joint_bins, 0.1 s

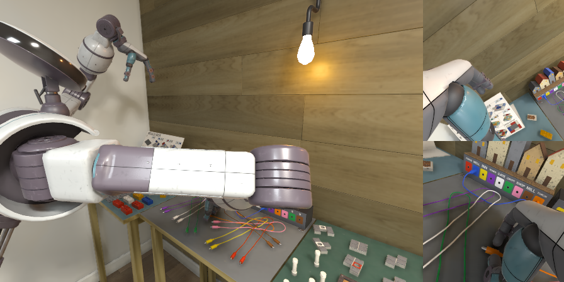R joints 116 57 -121 120 -139 32 -102, 629 -135 -2, -9 27 -96, 95 30 0, 7, tips 24 38 133, 27 78 135, 9 54 93. L joints 139 54 -56 111 92 -115 55, 543 251 647, 0 0 -100, -100 0 0, 119, tips 21 14 152, 30 -130 154, 6 -130 154. Torso joints 463. Base. Camera -18 -770 570, 71 67 -22, 69 -73 -2

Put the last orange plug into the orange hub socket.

128 128 128 128 128 128 128 4 128 130 128 128 126 128 128 128 128 128 128 128 128 128 128 128 255 128 128 128 128 128 128 128 128 128 128 128 128 128
